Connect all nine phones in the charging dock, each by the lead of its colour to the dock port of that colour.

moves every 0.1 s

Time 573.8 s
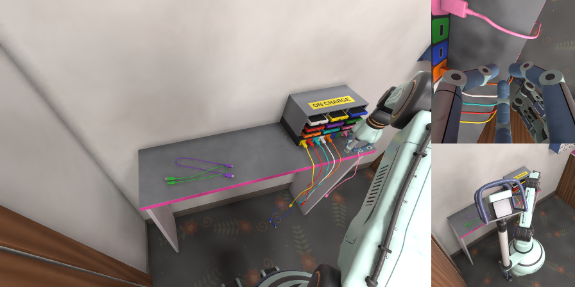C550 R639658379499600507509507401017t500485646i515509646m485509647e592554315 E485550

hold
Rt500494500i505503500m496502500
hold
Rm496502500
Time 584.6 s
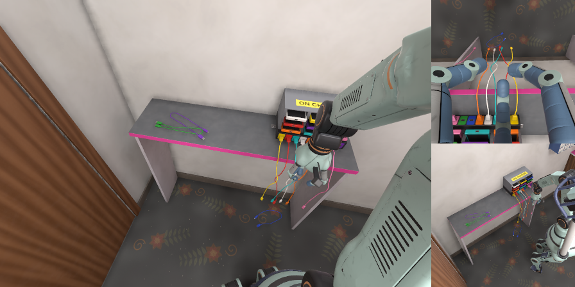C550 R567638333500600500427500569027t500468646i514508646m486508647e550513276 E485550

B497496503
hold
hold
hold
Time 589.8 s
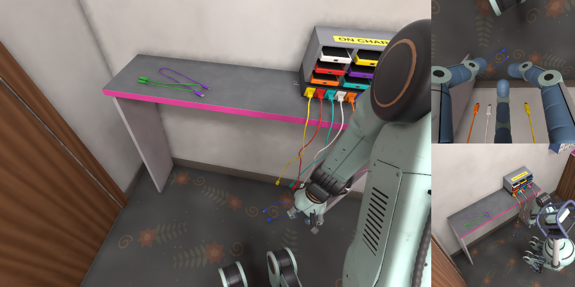C550 R573675315500600500427500568027t500468646i514508646m486508647e557528296 E485550

R501519499
R500516499
R500514499
R500514499
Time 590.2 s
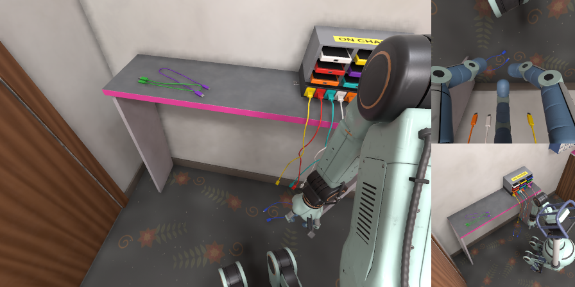C550 R573682315500600500427500569027t500468646i514508646m486508647e559534302 E485550

R501522499498503500500
R501531500497507501500
R500537500496512501500
R500537500495515500500
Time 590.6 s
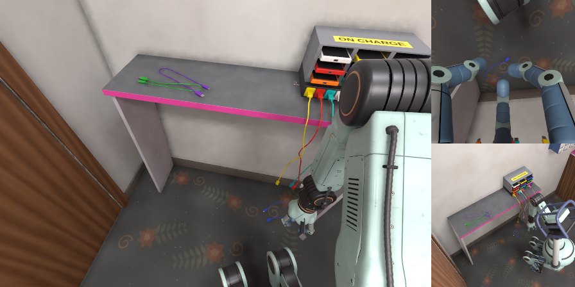C550 R573696314499600494437504578027t500468646i514508646m486508647e563546312 E485550

R500535500495517500500
R501533501496518500500
R501531501497517499500
R500530501497517498500
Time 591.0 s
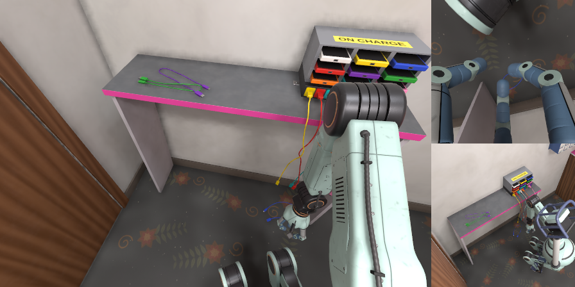C550 R573711314497599489459509591027t500468646i514508646m486508647e565561321 E485550

R500529501497518498500
R500528502497518498500
R500527502498518498500
R500527502498518498500
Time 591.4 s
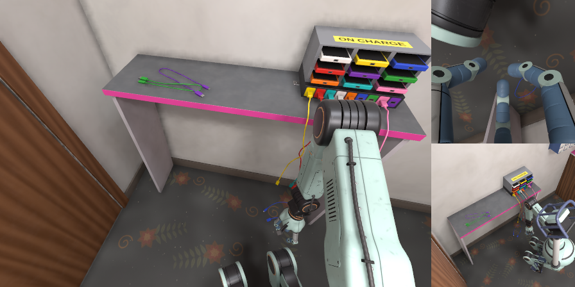C550 R573724314496599485486514598027t500468646i514508646m486508647e566574326 E485550

R500526502498518498500
R500526503499518497500
R500526503499518497500
R500526503499518497500
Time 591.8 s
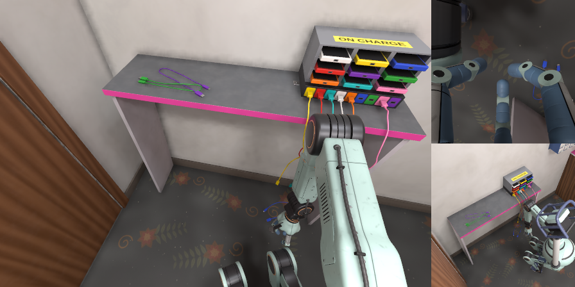C550 R573735315495599484514517598027t500468646i514508646m486508647e567586328 E485550

R500525503499517497500
R500526503499517497500
R500526504499518497500
R500525505500518497500
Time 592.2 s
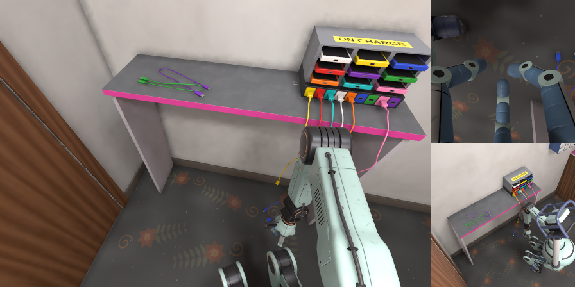C550 R573747316495598483540517590027t500468646i514508646m486508647e567598329 E485550

R499526505500518497500
R499526505500518497500
R499527506500518497500
R500527507501518497500
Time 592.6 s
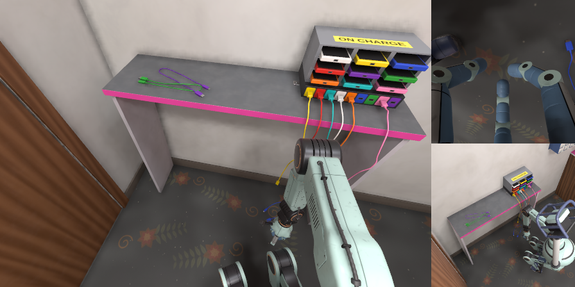C550 R572759318495599484564515575027t500468646i514508646m486508647e567610329 E485550

R500528507501517497500
R500528508501517497500
R500529509502518497500
R500530510503518497500
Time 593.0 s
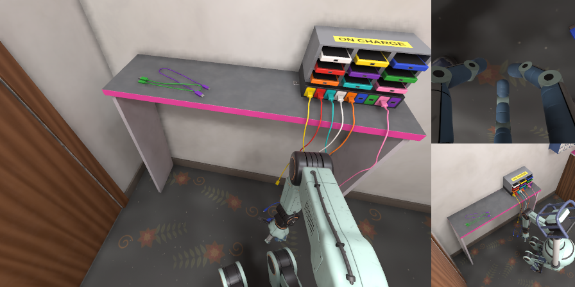C550 R572771321495599487582511556027t500468646i514508646m486508647e567622327 E485550

R501530511503518497500
R502532512503518497500
R503533514504517498500
R504534516505517498500
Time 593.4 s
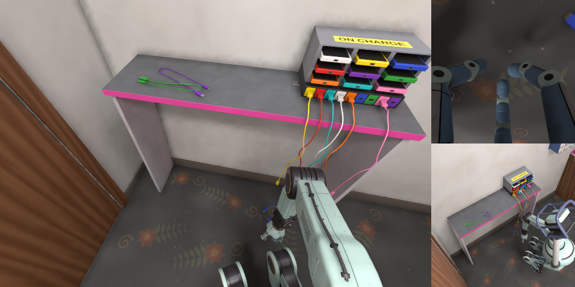C550 R573785326496600493595506532027t500468646i514508646m486508647e567635323 E485550

R505532518506514498500
R506531519505510499500
R506527517503506500500
R505521514
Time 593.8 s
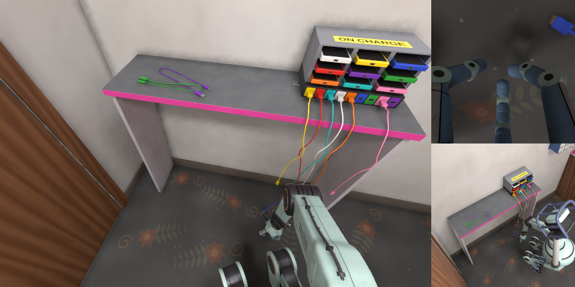C550 R575798333496600499598504519027t500468646i514508646m486508647e567650316 E485550

R503512508501500499500
R501504503
hold
hold
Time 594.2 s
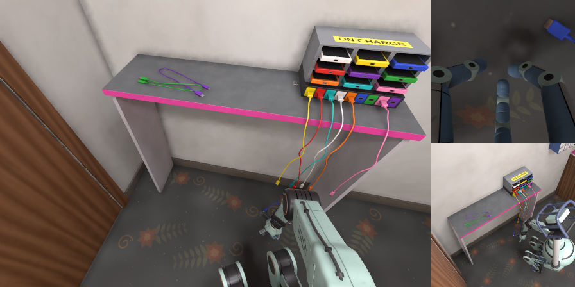C550 R576800335497600499598503520027t500468646i514508646m486508647e567654313 E485550

Rt500509500
hold
hold
hold
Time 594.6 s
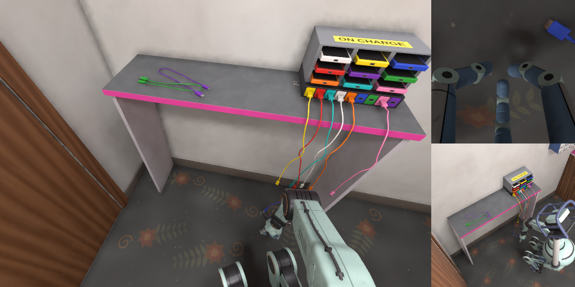C550 R576799335497600499598503520020t500477646i514508646m486508647e567654313 E485550

Rt500501500
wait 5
B502499500
B505498500
B507496500
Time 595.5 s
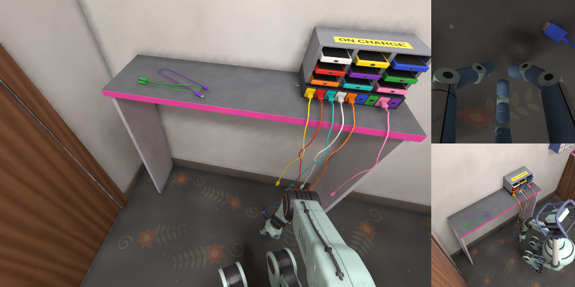C550 R576799335497600499598503520020t500477646i514508646m486508647e567654313 E485550

B508496500
B508496500
B507497500
B505497500
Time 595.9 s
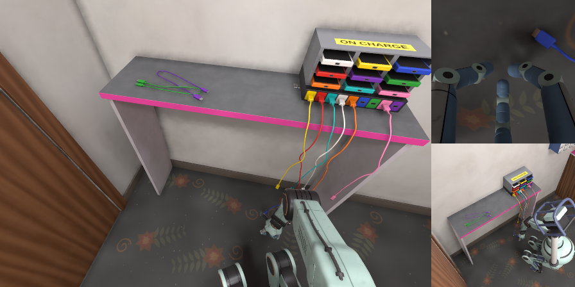C550 R576800335497600499598503520020t500477646i514508646m486508647e567654313 E485550

B503498500
hold
hold
B501500500
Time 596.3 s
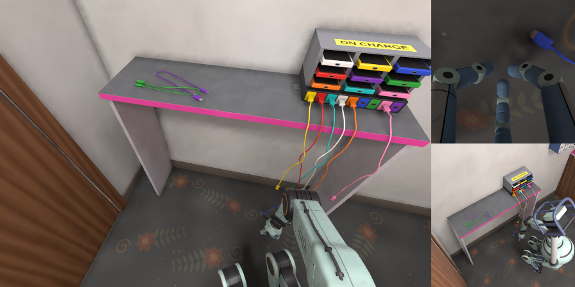C550 R576799335497600499598503520020t500477646i514508646m486508647e567654313 E485550

hold
B502499500
B503498500
B504498500
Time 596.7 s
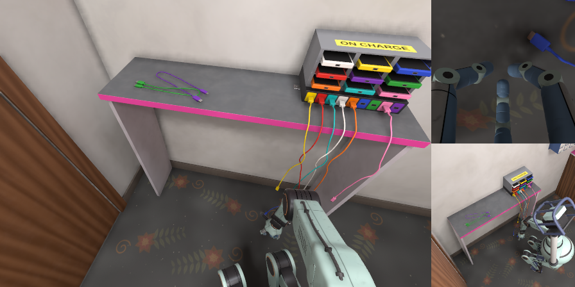C550 R576800335497600499598503520020t500477646i514508646m486508647e567654313 E485550

B504498500
B504498500
B504498500
B504498500
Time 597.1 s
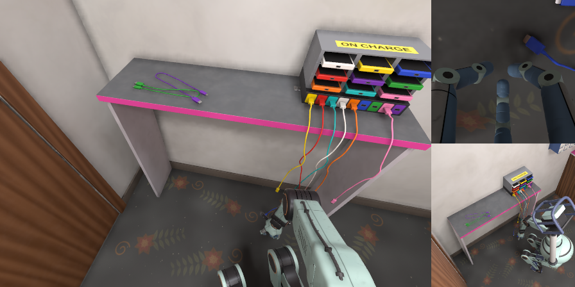C550 R576799335497600499598503520020t500477646i514508646m486508647e567654313 E485550

B504497500
B505497500
B505498500
B505498500
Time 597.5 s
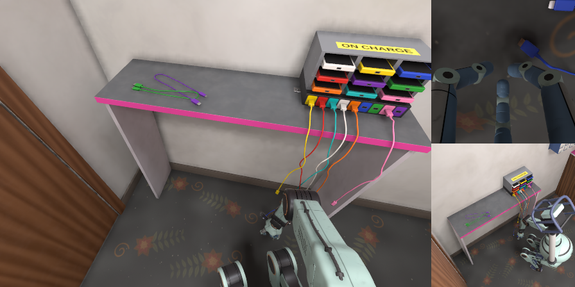C550 R576799335497600499598503520020t500477646i514508646m486508647e567654313 E485550

B504498500
B504498500
B504498500
B503498500
